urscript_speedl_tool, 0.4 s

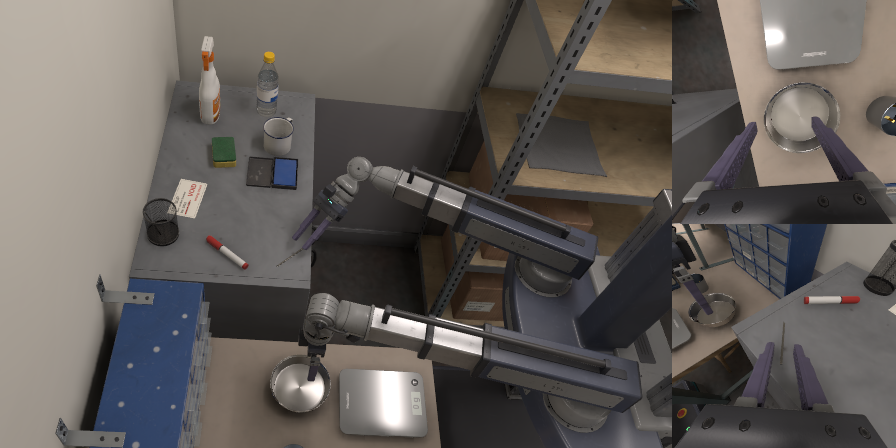R 78 1288 942, -56 63 -54, -69 0 72, 28. L 120 1376 650, 0 100 0, 0 0 -100, 80. Camera 2229, 10 78 61, 99 -13 0

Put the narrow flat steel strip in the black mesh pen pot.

speedl(in_tool([-0.034, -0.003, 0.037, -0.01, -0.28, -0.01]), a=5) # right
rq_move(184) # right
speedl(in_tool([0.000, 0.000, 0.000, 0.00, 0.00, 0.00]), a=5) # left
rq_move(0) # left
